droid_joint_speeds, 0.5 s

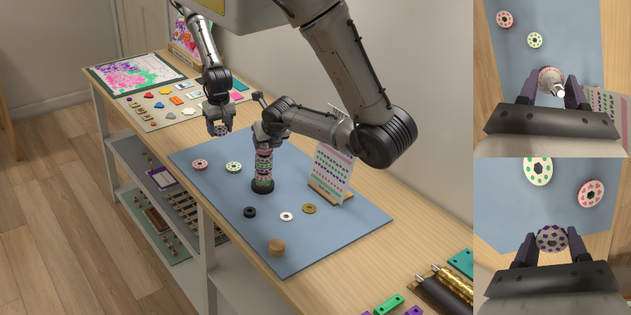R joints -38 43 -60 107 -19 -55 -3, -88 -220 916, 0 0 -100, 99 -14 0, 51. L joints -22 33 -82 112 -2 -45 -27, -105 3 987, -17 -55 -82, -96 29 0, 45. Torso joints 759. Camera 592 902 1737, -45 -68 -58, -83 55 0

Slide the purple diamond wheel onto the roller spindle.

[-0.11, -0.17, -0.17, 0.51, -0.20, -0.64, -0.30, 0.49, -0.04, 0.09, 0.08, 0.14, -0.13, -0.31, 0.04, 0.47, 0.000]
